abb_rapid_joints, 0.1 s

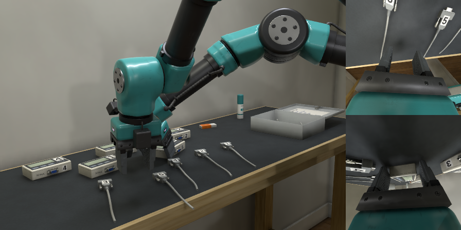R joints -23 76 59 -48 75 -46, 775 -8 23, 4 -50 -86, 100 9 0, 70. L joints -3 39 106 -31 31 -5, 650 251 84, 14 -9 -99, -54 -84 0, 49. Camera 125 895 369, 54 -81 -21, -84 -55 -2
T_ROB_R: MoveAbsJ [-23.3,76.2,58.6,-48.5,74.7,-46.3], vmax, fine, tool0;
T_ROB_R: g_MoveTo 69.7;
T_ROB_L: MoveAbsJ [-2.6,39.0,106.2,-30.8,30.7,-5.4], vmax, fine, tool0;
T_ROB_L: g_MoveTo 48.9;

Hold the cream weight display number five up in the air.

T_ROB_R: MoveAbsJ [-23.3,76.3,58.5,-48.5,74.8,-46.3], vmax, fine, tool0;
T_ROB_R: g_MoveTo 49.0;
